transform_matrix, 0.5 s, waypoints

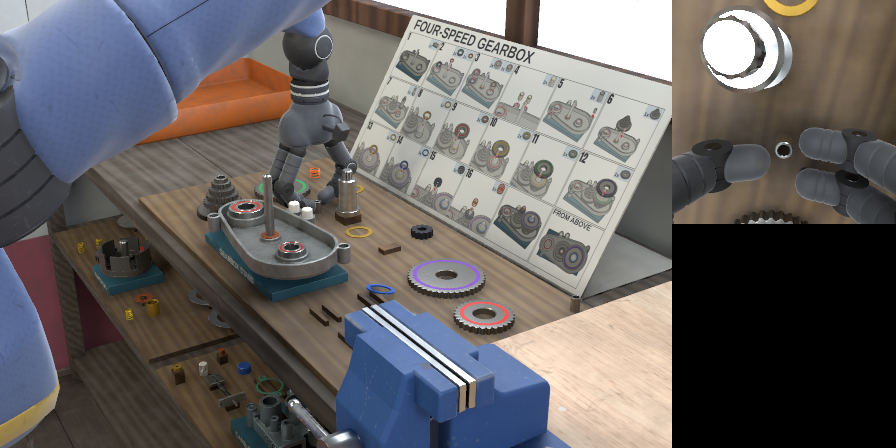R 761 -15 22, 0 0 -100, -97 26 0, 18, tips 0 -21 159, 15 19 160, -15 19 160. Base. Camera -299 -922 597, 71 58 -40, 62 -78 -2
matrix: -0.260 -0.966 0.001 0.761 -0.966 0.260 -0.002 -0.015 0.002 -0.001 -1.000 0.022; gripper: 0.018; thumb: 0.000 -0.021 0.159; index: 0.015 0.019 0.160; middle: -0.015 0.019 0.160
base: 0.000 0.000 0.000

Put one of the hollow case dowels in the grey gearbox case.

matrix: -0.262 -0.965 -0.001 0.762 -0.965 0.262 -0.003 -0.016 0.003 0.001 -1.000 0.022; gripper: 0.002; thumb: 0.000 -0.014 0.159; index: 0.015 0.010 0.160; middle: -0.015 0.010 0.160
